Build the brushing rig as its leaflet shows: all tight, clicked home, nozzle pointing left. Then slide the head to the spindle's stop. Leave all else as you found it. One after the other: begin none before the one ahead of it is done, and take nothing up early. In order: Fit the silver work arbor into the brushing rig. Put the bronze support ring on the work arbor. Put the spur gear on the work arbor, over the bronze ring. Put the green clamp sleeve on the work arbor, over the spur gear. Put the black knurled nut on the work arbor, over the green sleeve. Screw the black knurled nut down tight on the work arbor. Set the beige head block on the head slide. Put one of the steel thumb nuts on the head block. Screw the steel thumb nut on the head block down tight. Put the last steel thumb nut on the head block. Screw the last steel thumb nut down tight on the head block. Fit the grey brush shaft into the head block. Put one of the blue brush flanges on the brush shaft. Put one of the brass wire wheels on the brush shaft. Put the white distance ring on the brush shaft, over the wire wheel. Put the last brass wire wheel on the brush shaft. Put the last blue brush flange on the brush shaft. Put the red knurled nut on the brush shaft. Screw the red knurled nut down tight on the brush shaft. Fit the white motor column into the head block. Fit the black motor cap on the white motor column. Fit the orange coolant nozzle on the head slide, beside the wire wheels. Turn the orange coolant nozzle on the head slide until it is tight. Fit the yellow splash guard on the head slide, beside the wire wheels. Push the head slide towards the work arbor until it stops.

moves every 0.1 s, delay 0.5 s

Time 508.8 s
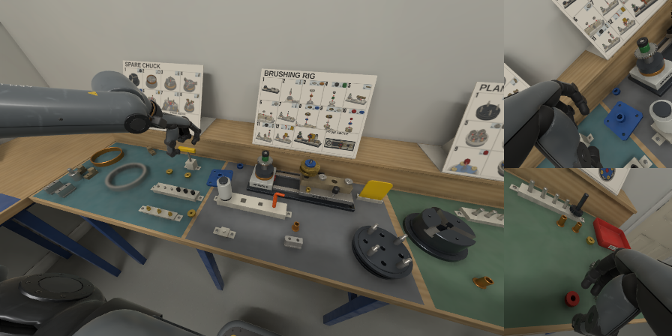C542 R708616252500600500570500571038t516519623i526574625m506574625r487540567e620531197 L447578360500600500458500409029t517485608i527423609m506456575r487460567e392510262 E515542

R500511499
R500510500
R500509500
R499506500
R499505499i500501500
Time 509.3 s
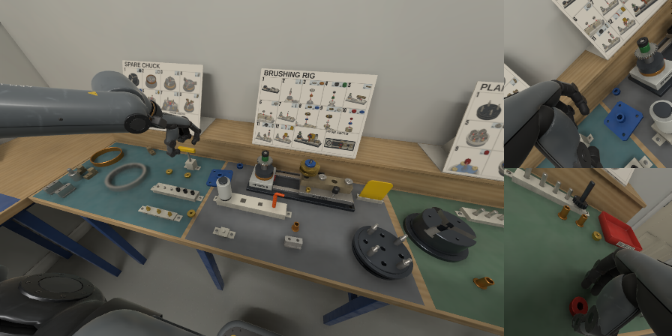C542 R712627256500600500570500572038t516519623i526574625m506574625r487540567e625534210 L447578360499600500458500409029t517485608i527423609m506456575r487460567e392510262 E515542

hold
hold
R499502500
R499500500t500502501i500497500m500497500
R500499500t500508500i499491500m500491500
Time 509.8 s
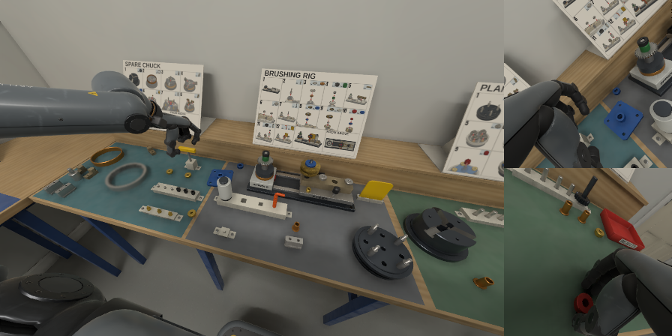C542 R713630256501600501570499571038t516520623i526574625m506574625r487540567e626536214 L447578360500600500458500409029t517485608i527423609m506456575r487460567e393510262 E515542

Rt500506500i499493500m500494500
Rt501511498i500495499m500495499r500500499
Rt502520494i499491497m500491496r500500497
Rt503526491i499487496m500488495
Rt502522492i499486496r500500497
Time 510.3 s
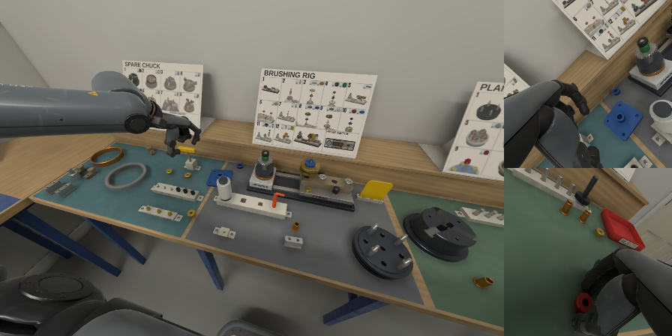C542 R712630256500600500570500571036t517520624i526573625m506573625r487540567e626536213 L447578360499600500458500409029t517485608i527423609m506456575r487460567e392510262 E515542

Rt503521493r500500497
R500499500m500491497r500500497
R500495500r500500497
R500489500r500500497
R499484500
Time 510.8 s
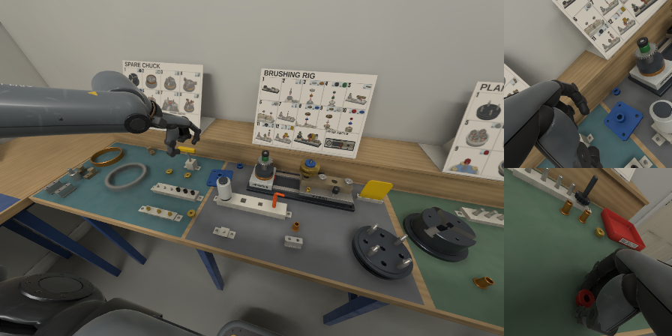C542 R712630256500600500570500571019t516530622i525567624m506565623r487540564e626535213 L447578360499600500458500409029t517485608i527423609m506456575r487460567e392510262 E515542

R499479499r500501497
R500477500
R500478500
R500486500r500501499
hold
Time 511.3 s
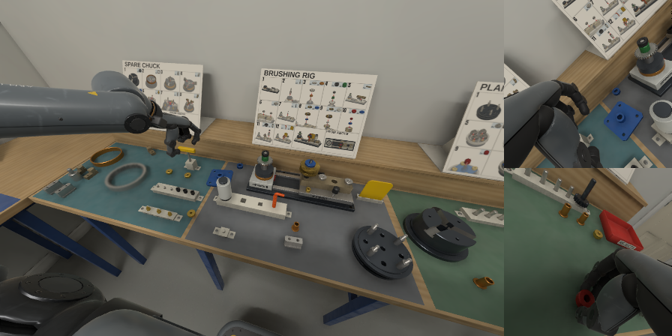C542 R712627256500600500570500572019t516530623i525567624m506564623r487540559e625535212 L447578360499600500458500409029t517485608i527423609m506456575r487460567e392510262 E515542

hold
hold
R497486502
R492473506500499500500
R479470514500494500500
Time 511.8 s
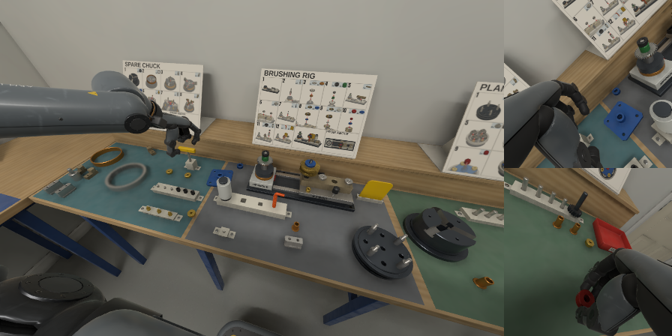C542 R712618256500600500570500572019t516530623i525567624m506564623r487542557e623532205 L447578360499600500458500409029t517485608i527423609m506456575r487460567e392510262 E515542

R467474523500489500500e489491481
R460482529500486500500
R456489531500486501500
R455492532500486501500
R455494532500485501500
R455494532501485501500
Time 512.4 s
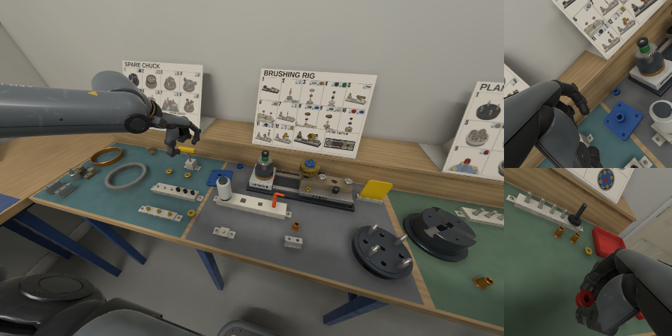C542 R708609259500600500567500574019t516530623i525567624m506564623r486542556e620531198 L447578360499600500458500409029t517485608i527423609m506456575r487460567e392510262 E515542

R454493532501485501500
R455493531500486501500
R455493532500486501500
R455493532500486501500
R456492531500486501500
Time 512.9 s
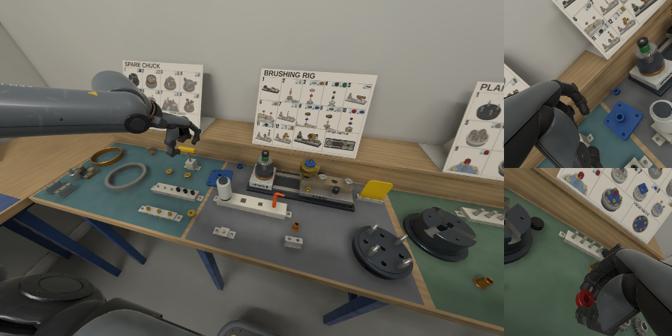C542 R685602275501600500546500589019t516530623i525567624m506564623r486542556e616527192 L447578360499600500458500409029t517485608i527423609m506456575r487460567e392510262 E515542

R455492532501485501500e507505510
R455493532501485500500
R455493531500486500500
R456494531500486501500
R456493531500486501500
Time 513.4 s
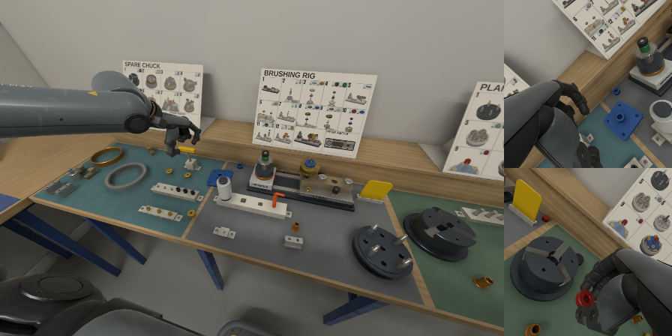C542 R661598292500600500521500598019t516530623i525567624m506564623r486542556e616527193 L447578360499600500458500409029t517485608i527423609m506456575r487460567e392510262 E515542

R456492531500486500500
R455493531501486500500
R455493532501486501500
R455493532500486501500
R455493531500486500500
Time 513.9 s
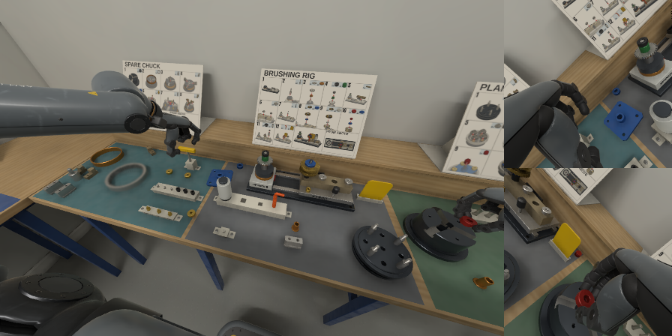C542 R636595309500600500494500600019t516530623i525567624m506564623r486542556e620528200 L447578360499600500458500409029t517485608i527423609m506456575r487460567e392510262 E515542

R455493531501486500500
R456492531501486501500e500499540
R456492531500486501500
R456492532500486500500
R455493532501485500500
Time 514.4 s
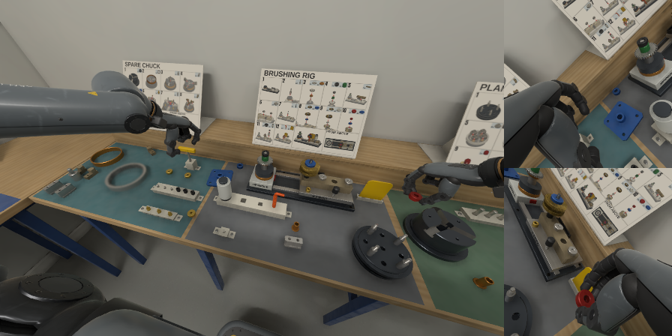C542 R612591326499600500468500595019t516530623i525567624m506564623r486542556e624529216 L447578360499600500458500409029t517485608i527423609m506456575r487460567e392510262 E515542

R455493532501485500500
R455493531501486500500e485501545
R455493531501486501500e481502546
R456495531500485501500e477505546
R458498529500484500500e474508544
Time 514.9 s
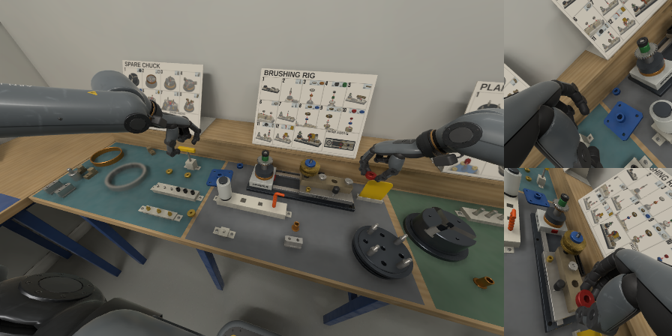C542 R588586343499600500444500583019t516530623i525567624m506564623r486542556e624530238 L447578360499600500458500409029t517485608i527423609m506456575r487460567e392510262 E515542

R467506522501489500500t505521493i499486496r500501500e479508532
R480513514
R492510506
hold
hold
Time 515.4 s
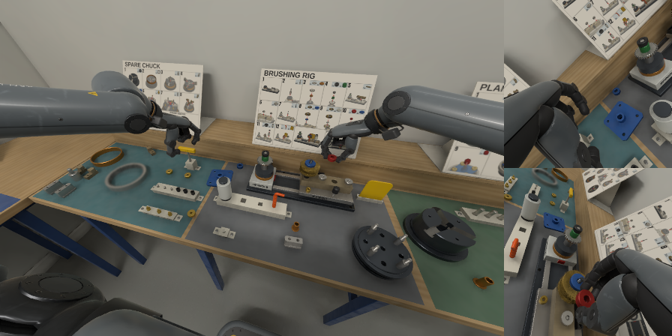C542 R564583360498600499424499564019t516530623i525567624m506564623r486542556e615532263 L447578360499600500458500409029t517485608i527423609m506456575r487460567e392510262 E515542

hold
R500504501502500500500
R501508501504500500500
R502510500t502521493
R501509500
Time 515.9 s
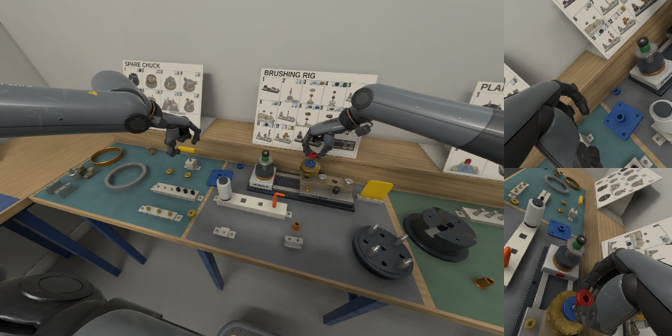C542 R554587367498600500418499557019t518530623i525567624m506564623r486543556e608535273 L447578360499600500458500409029t517485608i527423609m506456575r487460567e392510262 E515542

R500508500
R499507500
R500506500
hold
hold
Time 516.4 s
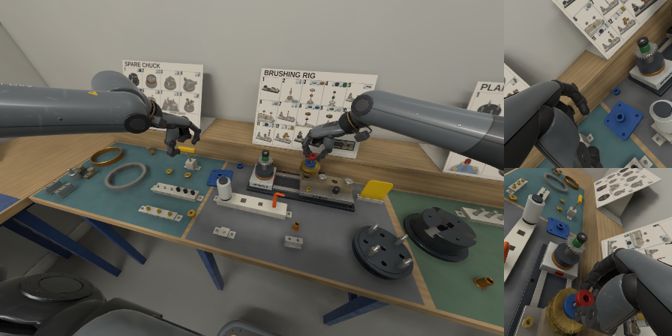C542 R554589367498600504418497557019t518530623i525567624m506563623r486543556e610536272 L447578360500600500458500409029t517485608i527423609m506456575r487460567e392510262 E515542

hold
R500500499500515499500t502519494i499487496m500493497e502485493
R500501499500531499500t501518495i499488497m500494498
R500501498500537500500t501516495i499489497e500471488
R500500497500536500500m500494498
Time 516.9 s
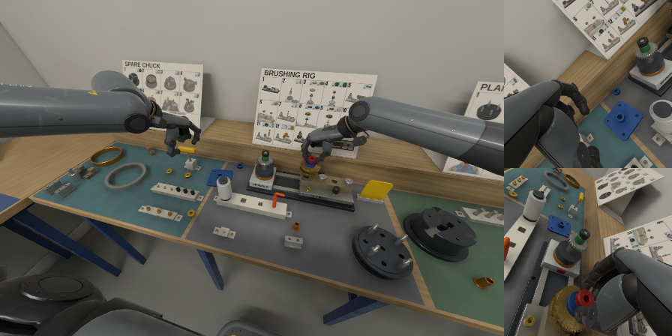C542 R554592367498600504418497557019t517530623i525567624m506564623r486543556e610537272 L447578360499600500458500409029t517485608i527423609m506456575r487460567e392510262 E515542

R499501498500536500500t503515496e500494497
R499501499501539500500i499490497e501509503
R499501499501545500500
R498501499500550499500
R497501499500552499500
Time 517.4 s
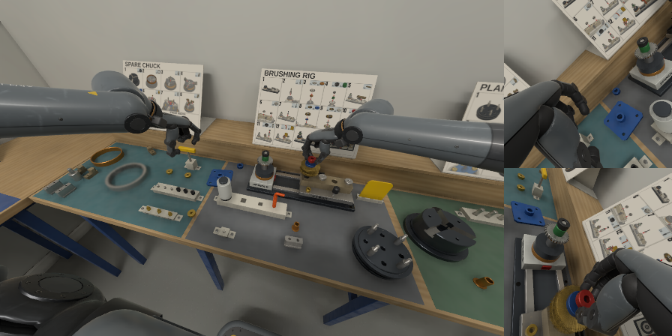C542 R554592367501600503448498585019t516530623i525567624m506564624r486543556e610529269 L447578360500600500458500409029t517485608i527423609m506456575r487460567e392510262 E515542

R497501500500553499500e467496530
R498500500500553499500
R498500500500553499500e456499531
R498500500500552499500e453501529
R497500501500553499500t503515496m500495498
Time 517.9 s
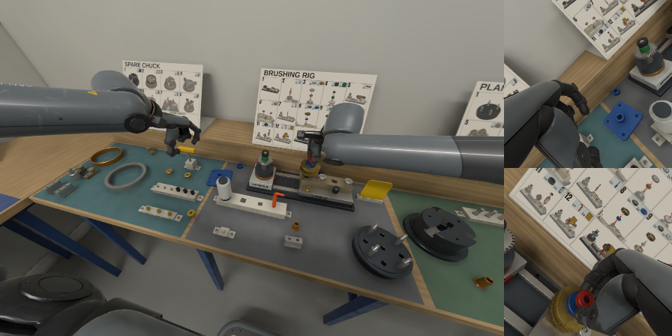C542 R553592366503600502525498597020t516529623i525566624m506564624r486543556e607528272 L447578360499600500458500409029t517485608i527423609m506456575r487460567e392510262 E515542

R498500501499553499500e446504523
R498500500499544499500e448496515
R498499500500524499500
R499499499500508499500
hold
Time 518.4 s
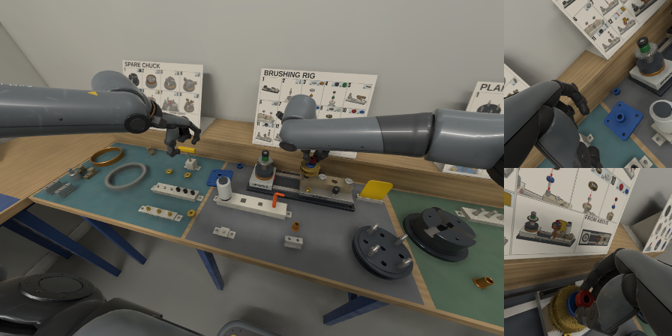C542 R553593367503600499594498534020t516529623i525566624m506564624r486543556e587528287 L447578360499600500458500409029t517485608i527423609m506456575r487460567e392510262 E515542

R500500499
hold
hold
R501499500502499502500t502508498i500495499m500497499
R502499500503495503500t500501500i500499500m500499500
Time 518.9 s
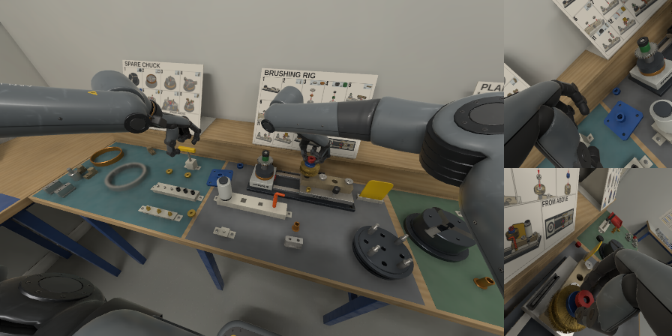C542 R552592367503600497599497483020t516529623i525566624m506564624r486543556e569528294 L447578360500600500458500409029t517485608i527423609m506456575r487460567e392510262 E515542

R503499501502477502500t500499500i500501500m500501500
R503499501500457501500t500499500i500501500m500502500e535481482
R502499500500446501500t500498500i500502500m500503500
R501498500500444501500t500498500i500503500m500503500
R501499500500444501500t500494500i500505500m500506500r500499503e544493471
